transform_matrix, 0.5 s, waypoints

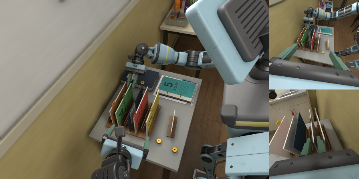R 591 -113 146, 0 87 -50, 100 0 0, 20. L 437 249 333, 16 -83 -54, -98 -6 -20, 110. Base. Camera 282 510 900, 28 -60 -75, -93 -36 -6
right matrix: 0.005 1.000 -0.001 0.591 0.499 -0.001 0.867 -0.113 0.867 -0.005 -0.499 0.146; gripper: 0.020
left matrix: -0.128 -0.978 0.163 0.437 -0.558 -0.065 -0.827 0.249 0.820 -0.197 -0.538 0.333; gripper: 0.110
base: 0.000 0.000 0.000

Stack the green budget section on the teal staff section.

right matrix: 0.005 1.000 0.000 0.591 0.499 -0.002 0.867 -0.114 0.867 -0.004 -0.499 0.146; gripper: 0.000
left matrix: -0.129 -0.978 0.163 0.437 -0.558 -0.065 -0.827 0.249 0.820 -0.197 -0.538 0.333
